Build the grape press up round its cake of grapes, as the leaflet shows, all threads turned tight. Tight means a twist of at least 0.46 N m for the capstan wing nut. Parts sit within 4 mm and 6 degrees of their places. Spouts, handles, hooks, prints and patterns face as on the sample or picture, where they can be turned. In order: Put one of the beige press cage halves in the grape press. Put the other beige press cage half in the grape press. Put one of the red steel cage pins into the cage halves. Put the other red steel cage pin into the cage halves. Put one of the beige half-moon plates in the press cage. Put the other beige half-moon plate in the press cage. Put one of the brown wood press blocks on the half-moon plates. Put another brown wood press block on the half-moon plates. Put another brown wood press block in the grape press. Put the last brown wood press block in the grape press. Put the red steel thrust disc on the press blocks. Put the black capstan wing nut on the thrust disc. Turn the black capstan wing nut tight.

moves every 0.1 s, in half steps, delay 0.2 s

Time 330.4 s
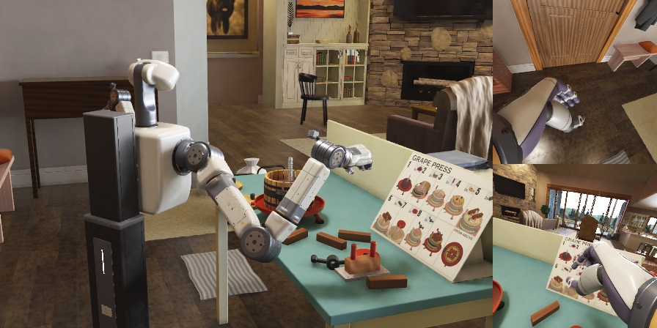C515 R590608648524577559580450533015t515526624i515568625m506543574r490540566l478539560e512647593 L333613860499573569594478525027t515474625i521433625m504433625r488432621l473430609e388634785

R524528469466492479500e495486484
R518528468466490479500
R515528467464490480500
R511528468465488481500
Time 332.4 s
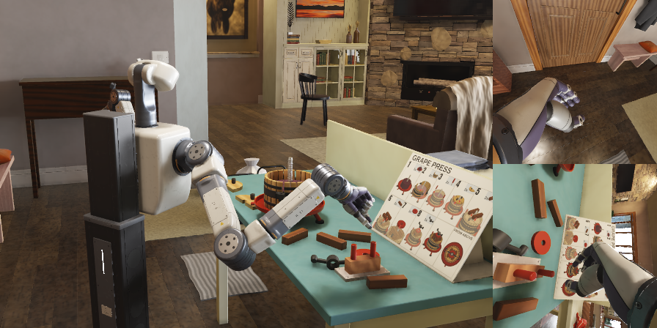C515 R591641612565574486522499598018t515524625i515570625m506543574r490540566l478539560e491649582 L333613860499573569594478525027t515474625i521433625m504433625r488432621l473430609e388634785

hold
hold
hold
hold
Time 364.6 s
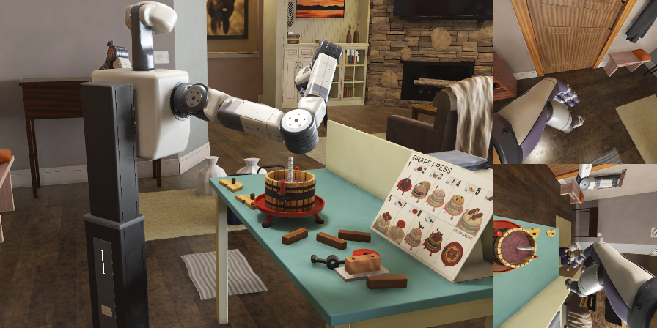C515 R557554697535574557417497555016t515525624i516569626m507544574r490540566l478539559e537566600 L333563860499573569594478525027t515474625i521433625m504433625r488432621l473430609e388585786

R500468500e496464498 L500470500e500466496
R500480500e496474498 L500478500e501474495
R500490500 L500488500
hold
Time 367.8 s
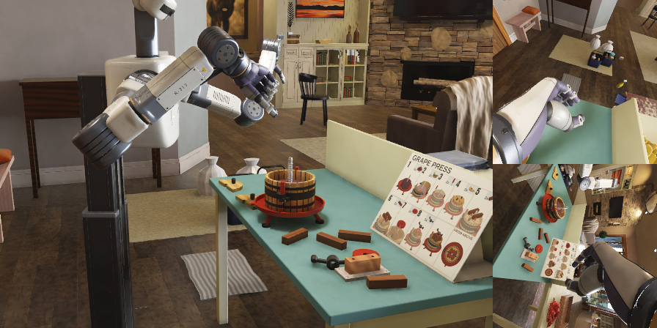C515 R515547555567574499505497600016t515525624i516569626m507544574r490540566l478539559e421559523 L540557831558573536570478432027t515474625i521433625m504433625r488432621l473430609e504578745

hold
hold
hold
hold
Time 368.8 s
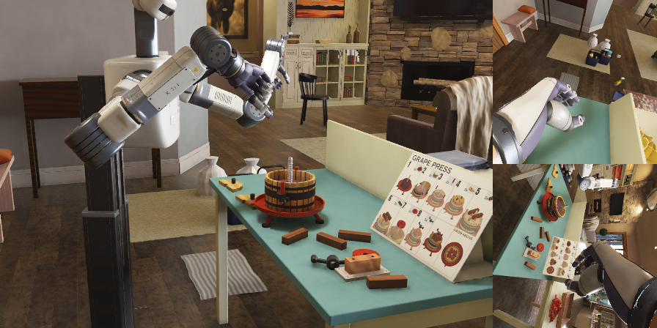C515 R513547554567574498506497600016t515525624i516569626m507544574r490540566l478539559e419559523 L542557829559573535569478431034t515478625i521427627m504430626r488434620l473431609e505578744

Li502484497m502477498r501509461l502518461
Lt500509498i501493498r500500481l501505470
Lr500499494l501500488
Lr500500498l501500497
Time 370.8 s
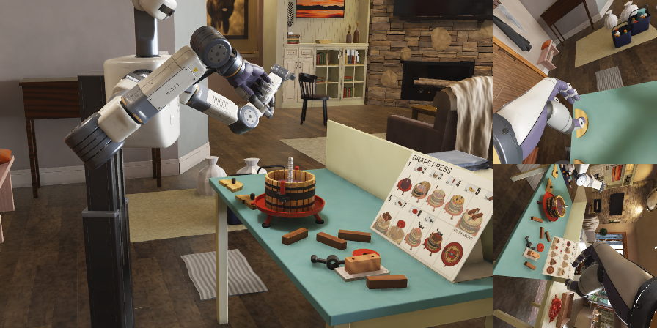C515 R513547554567574498506497600016t515525624i516569625m507544574r490540566l478539559e419559523 L520598836498600503562504422032t515476624i524430625m506429625r490460565l479460559e495589752

L448598499481510530500m500499500
L447600497481510530500t500501500
L447600497480510529500
L448600494479510527500
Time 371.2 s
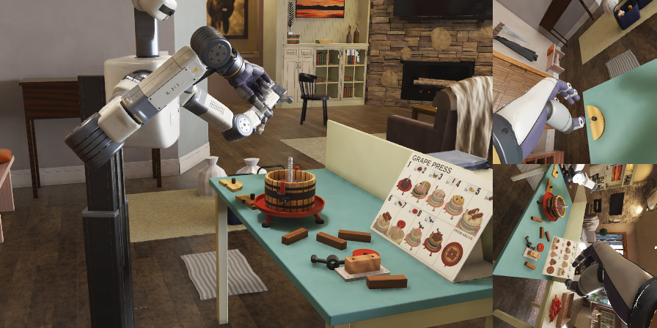C515 R513547554567574498506497600016t515525624i516569626m507544574r490540566l478539559e419559523 L509618835476597491555506417035t515478625i524428625m506428625r490460566l479461559e488597753

L448600492479510527500
L445602491479512527500
L450600491481510523500
L460594492486508515500
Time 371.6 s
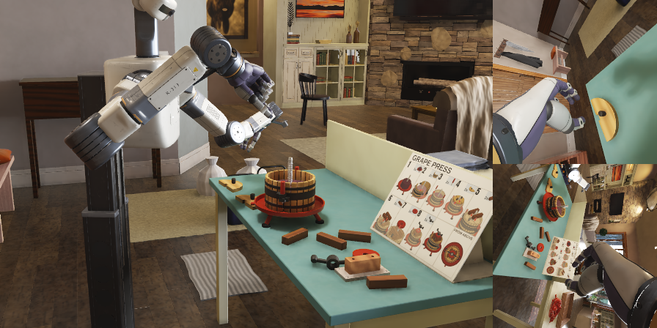C515 R513547554567574498506497600016t515525624i516569625m507544574r490540566l478539559e419559523 L497638834457588480548503412036t515479625i524427625m506428625r490460566l479461559e481603754

L472582492491504508500
L482562494
L491538496500500500500
L496518498
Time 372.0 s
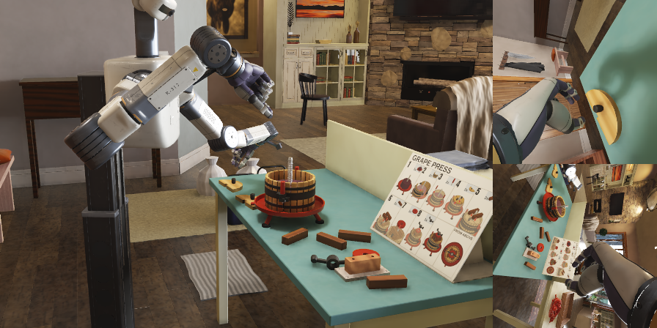C515 R513547554567574498506497600016t515525624i516569625m507544574r490540566l478539559e419559523 L489655832447581474544500410036t515479625i524427625m506428625r490460566l479461559e476606755

hold
hold
hold
hold
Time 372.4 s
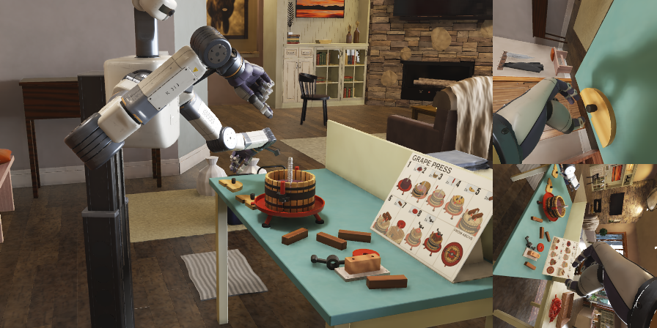C515 R513547554567574498506497600016t515525624i516569625m507544574r490540566l478539559e419559523 L489659832447581475544500410036t515479625i524427625m506428625r490460566l479461559e476606755

L497514499
L495528499
L492540498
L492542498
L493538497
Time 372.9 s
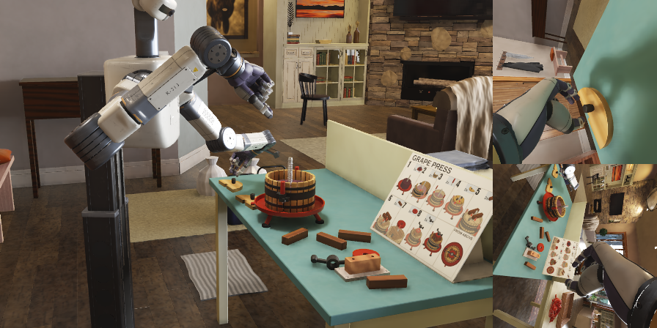C515 R513547554567574498506497600016t515525624i516569625m507544574r490540566l478539559e419559523 L488664831447581474543500410036t515479625i524427625m506428625r490460566l479461559e475607756

L495530499
L497516499
hold
L501502497
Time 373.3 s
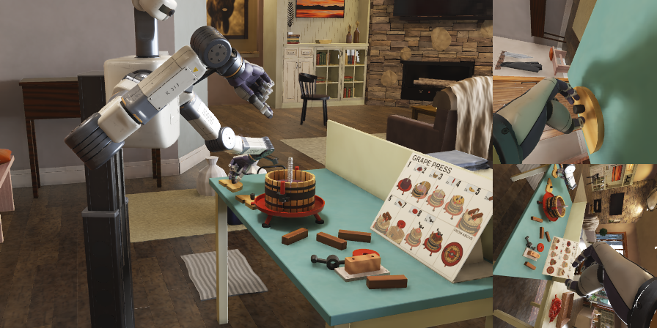C515 R513547554567574498506497600016t515525624i516569626m507544574r490540566l478539559e419559523 L486670831447581475544500410036t515479625i523428625m506428625r490460566l479461559e474607757

hold
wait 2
Lt500494500i500505500m500505500
hold
Lm500505500
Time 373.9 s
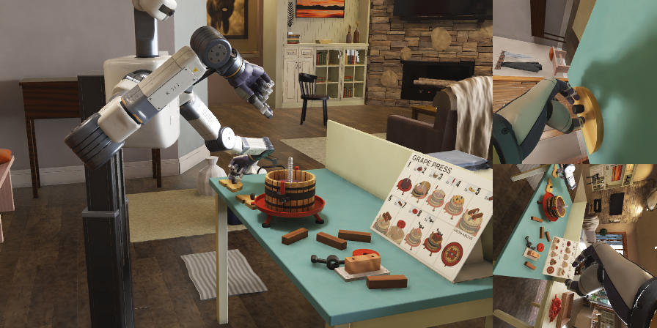C515 R513547554567574498506497600016t515525624i516569625m507544574r490540566l478539559e419559523 L487670831447581475543500410036t515479625i523427625m506428625r490460566l479461559e474607757

Lt500495500i500505500m500505500
Lt500495500i500505500m500505500
Lt500495500i500505500m500505500
Lt500495500i501506500m500505500
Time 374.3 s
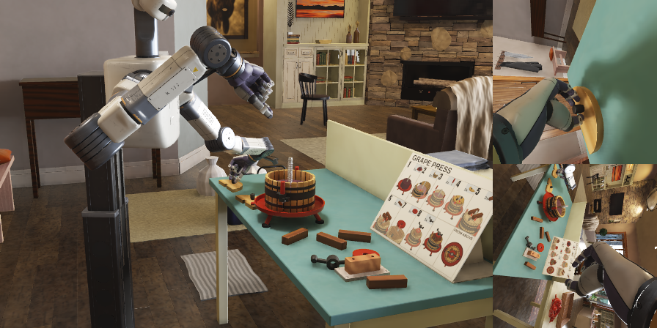C515 R513547554567574498506497600016t515525624i516569626m507544574r490540566l478539559e419559523 L487669831447581475543500410023t515472625i523432626m506435625r490460566l479461559e474607757

Lt500500499i501506500m500505500
Li500506500m500501500
Lt500500499i500507499
Li500507499m500499499
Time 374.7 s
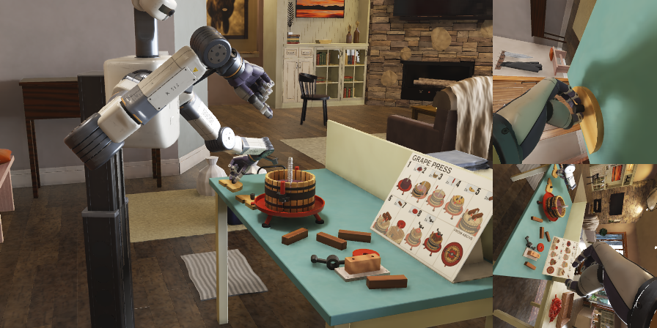C515 R513547554567574498506497600016t515525624i516569626m507544574r490540566l478539559e419559523 L487669831447581475544500410017t515470625i524438626m506439626r490460566l479461559e474607757

Lt500495499i500504499m500504499
Lt501487497i499506498m500507498r500500497l500500498
Lt502479493i498510496m499510496
L502494499t502479493r500500497l500500497
L503476498498502501500i498511496m499510495r500500497
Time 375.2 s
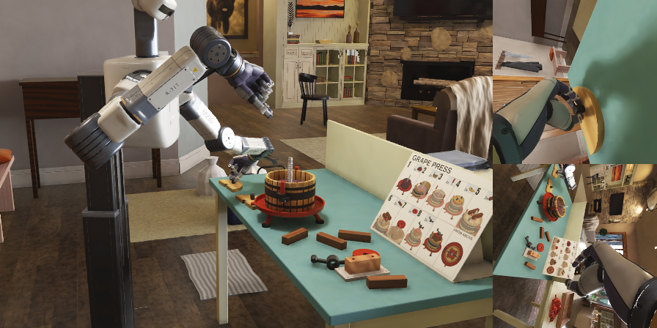C515 R513547554567574498506497600016t515525624i516569626m507544574r490540566l478539559e419559523 L486669831447581475544501410014t515469624i524440626m506441625r490460565l479460558e474607757

L513462494500510500500t501483495i498510497m500509497r500500497l501499498
L527460486500524500500t501486496i499508497m500507497r500500497l501499498
L538466474500536500500t501485495r500500497l500499498
L545472470501542502500t501482495i498509497m500509496l500500498
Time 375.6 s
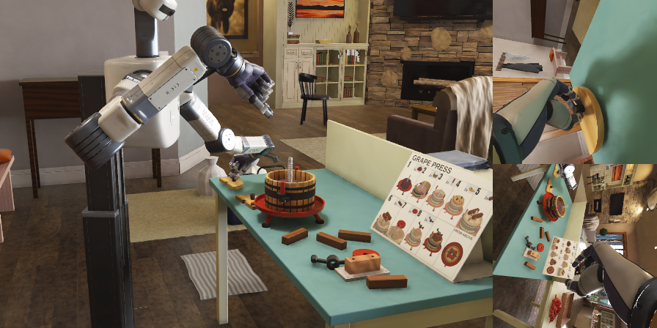C515 R513547554567574498506497600016t515525624i516569626m507544574r490540566l478539559e419559523 L488665830446581477539500408013t515469624i524441626m506441625r490460561l479460556e474610752

L546478472501542502500t502480494i498510497r500499497l500500498e493524446
L544482473500542500500t502479493i498511496m500510495l500499498
L542480472500540500500l500499498
L541480471500542500500r500499499
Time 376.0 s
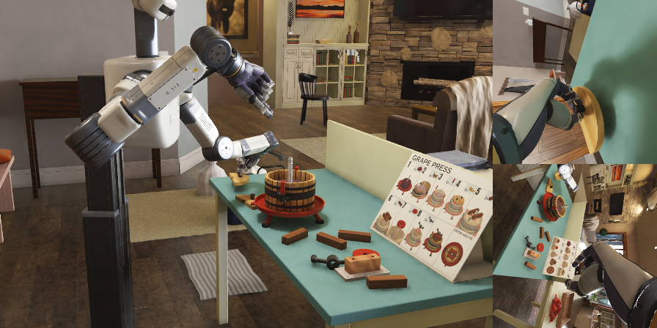C515 R513547554567574498506497600016t515525624i516569625m507544574r490540566l478539559e419559523 L497659825441581493512501401013t515469624i524441626m506441625r490460558l479459553e472615741

L541478471500542500500
L540480469500542500500
L538478470500542500500r499499499
L535478469500542500500e465520484
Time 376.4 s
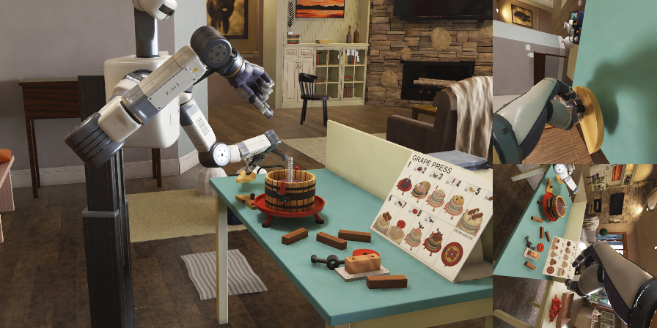C515 R513547554567574498506497600016t515525624i516569626m507544574r490540566l478539559e419559523 L505655820442581510483500401013t515469624i524441626m506441625r490458557l478458551e468619733

L534476470500542500500e449520505
L531478470500540500500e440520525
L528478469500540500500e437516536
L527478467498542501500e435510544
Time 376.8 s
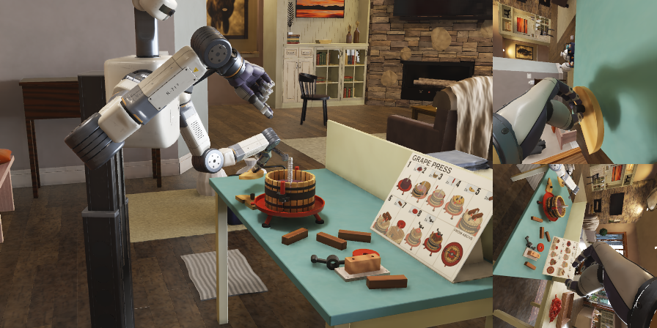C515 R513547554567574498506497600016t515525624i516569625m507544574r490540566l478539559e419559523 L513651815447581527455501411013t515469624i524441626m506441625r490458556l478458551e459623733

L526476466498542501500e442506540
L524476467499542498500
L521476466499540498500
L519476465500540500500
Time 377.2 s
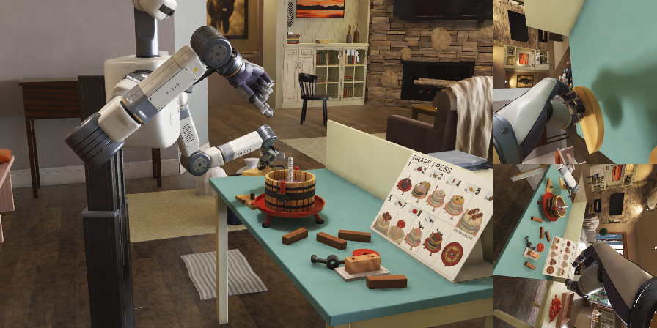C515 R513547554567574498506497600016t515525624i516569625m507544574r490540566l478539559e419559523 L519646808457580541431500428013t515469624i524441626m506441625r490458556l478458551e448625740

L517474466500542500500
L514474466500542500500
L513474464497542499500
L511476463498540501500
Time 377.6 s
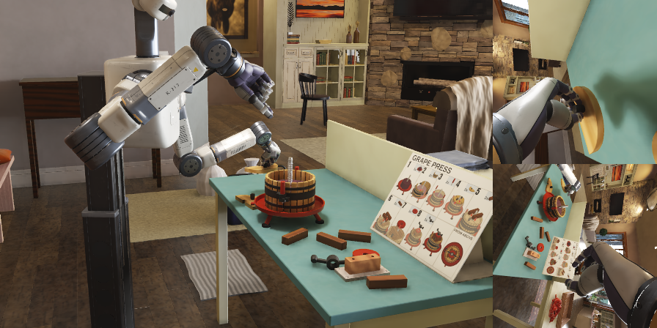C515 R513547554567574498506497600016t515525624i516569625m507544574r490540566l478539559e419559523 L523641802471580552413500451013t515469624i524441626m506441625r490458556l478458551e440626741

L509476464500540500500
L508474463500542500500
L505474462500542500500
L502474461500542500500
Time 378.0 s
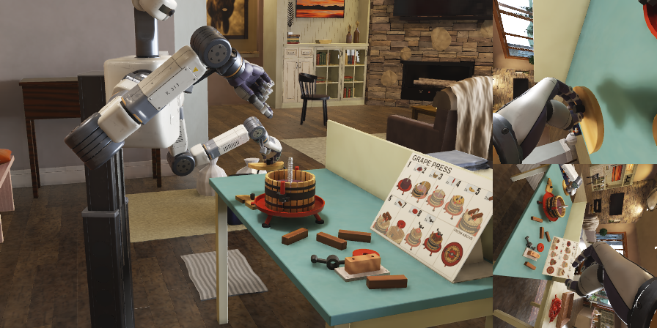C515 R513547554567574498506497600016t515525624i516569626m507544574r490540566l478539559e419559523 L526636795486581558403500477013t515469624i524441626m506441625r490458556l478458551e433625746

L501476462499540498500
L500474461497542499500
L500476461498542501500
L497476460500542500500
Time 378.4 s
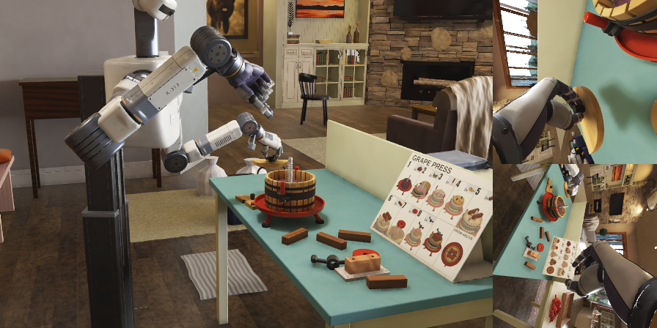C515 R513547554567574498506497600016t515525624i516569625m507544574r490540566l478539559e419559523 L527631787504581559400500506013t515469624i524441626m506441625r490458556l478458551e426622752

L495478461500542500500
L494476459500540500500
L494478459498540501500
L492480460498542501500
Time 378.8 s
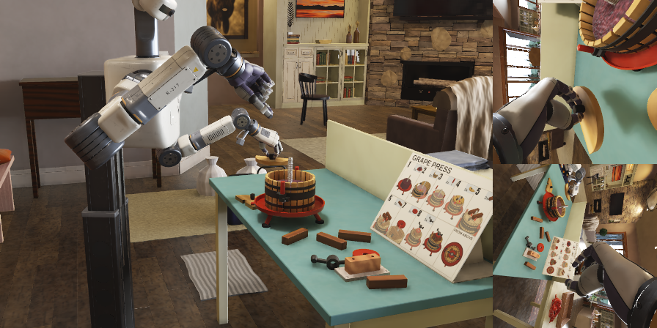C515 R513547554567574498506497600016t515525624i516569626m507544574r490540566l478539559e419559523 L527627778521581555406500535013t515469624i524441625m506441625r490458556l478458551e420617761

L492480460500542500500
L491480459499542498500
L491482459499542498500
L490484460498542501500
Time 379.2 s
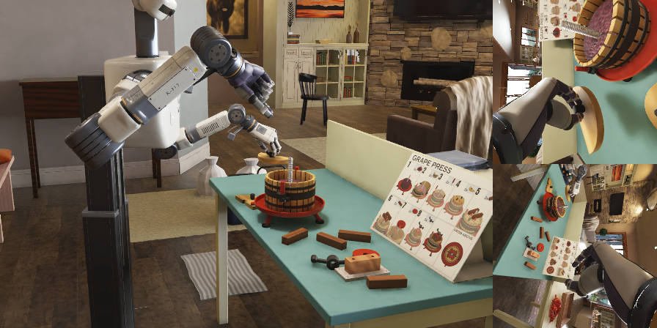C515 R513547554567574498506497600016t515525624i516569625m507544574r490540566l478539559e419559523 L526623770535581547421499561013t515469624i524441625m506441625r490458556l478458551e416611769

L490486460500540500500
L490488460500540500500
L491488459500542500500e501476525
L491488459498542501500
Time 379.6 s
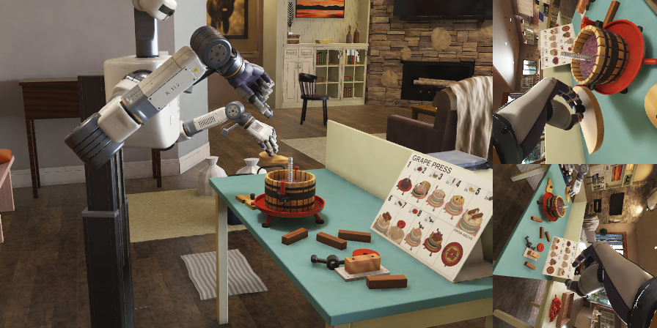C515 R513547554567574498506497600016t515525624i516569625m507544574r490540566l478539559e419559523 L525620761548581535441500581013t515469624i524441625m506441625r490458556l478458551e414605776

L491492459498542501500
L491494459500542500500
L493496457500542500500t503479493i497510497m499511495r500499500
L494496459500542500500
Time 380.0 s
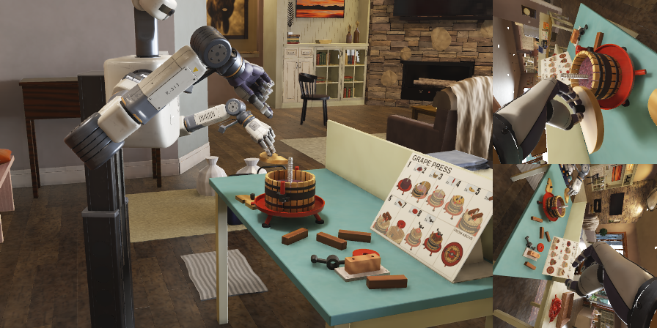C515 R513547554567574498506497600016t515525624i516569625m507544574r490540566l478539559e419559523 L523618752555581520467500594013t515469624i524441625m506441625r490458556l478458551e415600781

L494498459498542501500
L495500461498542501500
L497500460500542500500
L497502460500542500500
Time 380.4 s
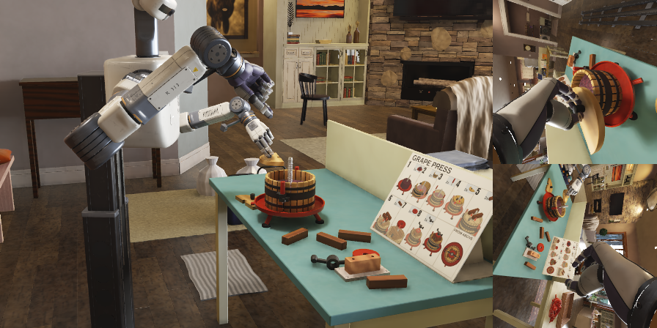C515 R513547554567574498506497600016t515525624i516569625m507544574r490540566l478539559e419559523 L522617743559581503496500600013t516469624i523440626m506442625r490457556l478458551e421597785

L504508460500540500500
L517516459500536500500
L530522465500526500500
L535524477
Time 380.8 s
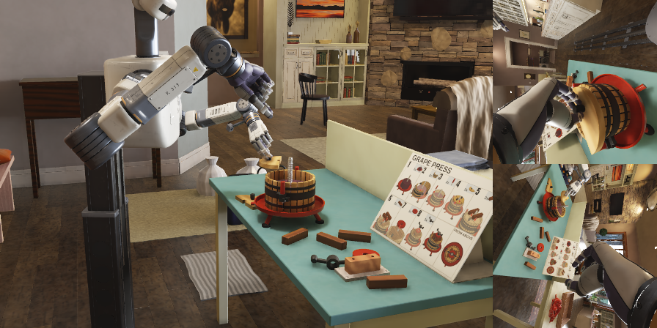C515 R513547554567574498506497600016t515525624i516569626m507544574r490540566l478539559e419559523 L522618734557581486524500597013t516469624i523440626m506442625r490457556l478458551e430596787

L527520486498504501500
hold
L502500499t501479493
hold
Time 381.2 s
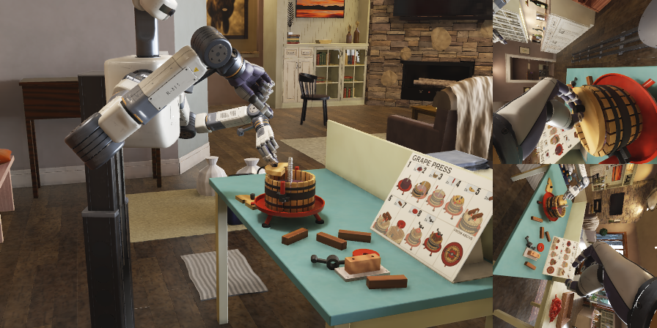C515 R513547554567574498506497600016t515525624i516569625m507544574r490540566l478539559e419559523 L528623729555581481533500595013t516469624i523440626m506442625r490457556l478458551e437598785

hold
hold
L509502495505502501500
L516506492509506504500
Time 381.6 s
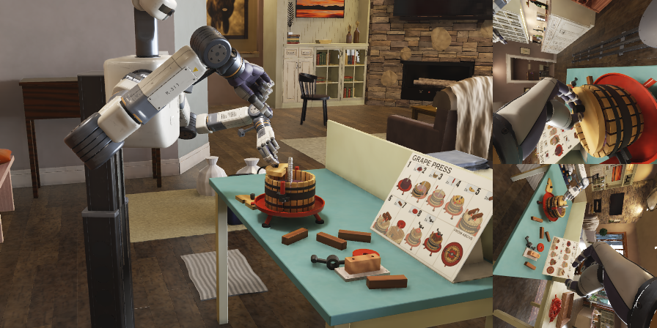C515 R513547554567574498506497600016t515525624i516569625m507544574r490540566l478539559e419559523 L528623730555581481533500595013t516469624i523440626m506442625r490457556l478458551e437598785

L516520492
L511536496504502502500t500479493
L503546498
L501542502
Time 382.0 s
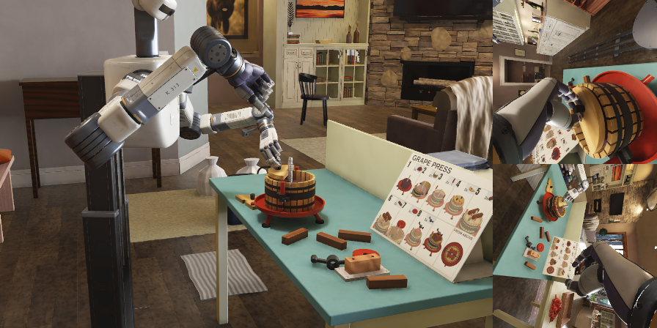C515 R513547554567574498506497600016t515525624i516569626m507544574r490540566l478539559e419559523 L531627728553583483535497594013t516469624i523440626m506442625r490457556l478458551e442598783

L498536501
L500526500
L499516498
hold
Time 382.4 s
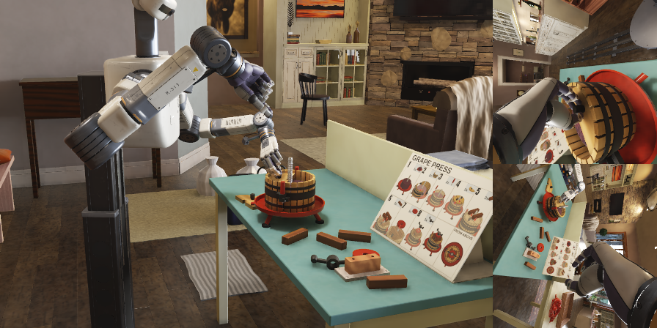C515 R513547554567574498506497600016t515525624i516569625m507544574r490540566l478539559e419559523 L531634728553583483535497594013t515469624i523441626m506442625r490457556l478458551e441601782

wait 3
Lt500489497i500505499m500505498
Lt501500500i500501500m500501500
Lt500502500i500498500m500498500
Lt500504500i499495500m500496500
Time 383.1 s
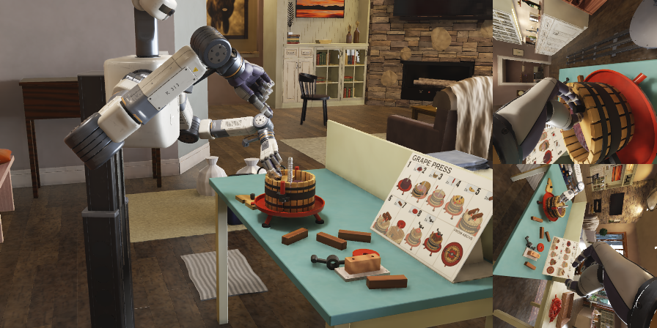C515 R513547554567574498506497600016t515525624i516569625m507544574r490540566l478539559e419559523 L531635728553583483535497594014t515470625i524440626m506441625r490457556l478458551e441601781

Lt500508499i500489499m500489499r500501502l500501501
Lr500502504l500501504
Lt500503500i501495499m500494500r500501503l500501503
Lt500499500r500501506l501501505
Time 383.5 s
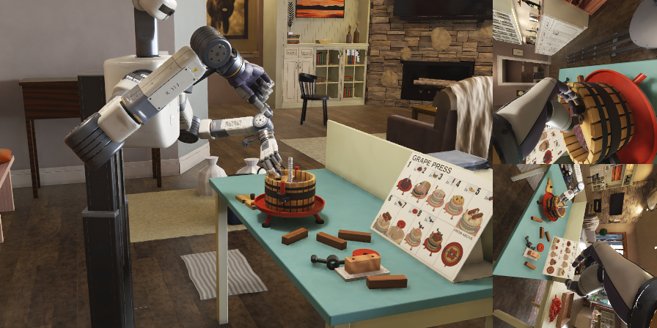C515 R513547554567574498506497600016t515525624i516569625m507544574r490540566l478539559e419559523 L531635728553583483535497594030t515477624i523431626m506432625r490458558l478459553e441601781

L498492501l501501504
L497476502r500501505l501501504
L491456505501496502500r500500502
L486442511500492504500r500500502
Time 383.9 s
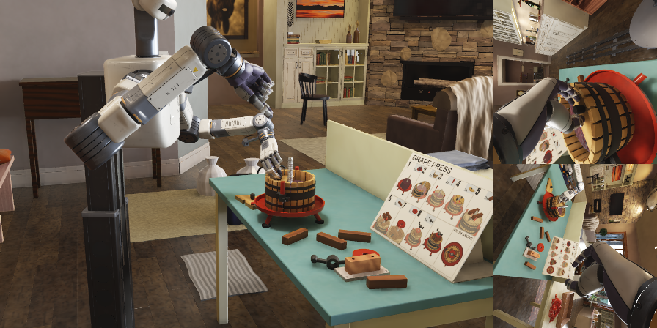C515 R513547554567574498506497600016t515525624i516569626m507544574r490540566l478539559e419559523 L530633728553583483535497594031t516476624i524430625m506431625r490459564l479461558e441600782

L482446520502484511500r500500501l500500501
L483468526503476517500e490480518
L486486532505470520500e488484514
L487496533504468521500
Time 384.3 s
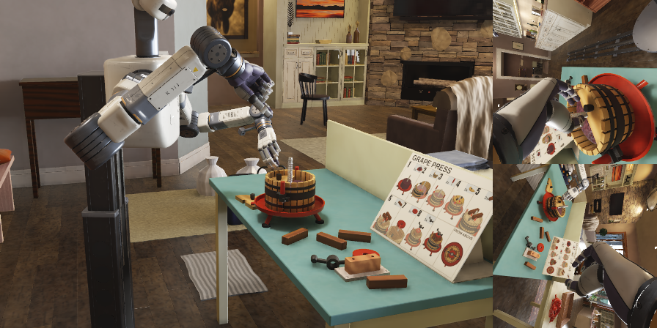C515 R513547554567574498506497600016t515525624i516569626m507544574r490540566l478539559e419559523 L527624732549587490525497597031t516476624i524430625m506431625r490460566l479461560e439595786

L487498536502468522500
L487500536500466523500
L487500536500466523500
L486504534499468522500
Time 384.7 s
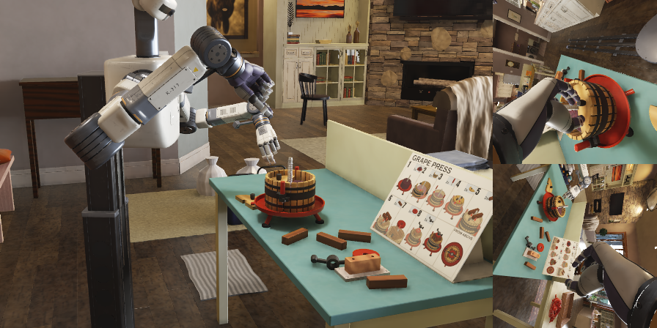C515 R513547554567574498506497600016t515525624i516569626m507544574r490540566l478539559e419559523 L524623740535593501503498600031t516476624i524430625m506431625r490460566l478461560e436592789

L487508536497468523500
L485512537497468523500
L486514539495466522500
L486518539494466520500
